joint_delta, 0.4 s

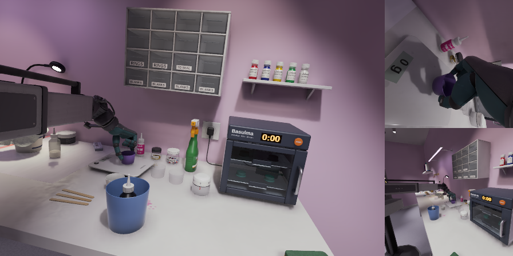R joints -57 84 202 -38 -64 35, 540 570 56, 15 -32 -93, 90 45 -1, 28, tips 13 13 122, 16 78 123, 7 33 70, -8 28 64, -17 31 56. Torso joints 569. Camera 288 -213 360, 57 80 -21, 82 -56 10

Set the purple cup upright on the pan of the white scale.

R497492499497505508485t502512498i501488499m500500500r500500499l500500500
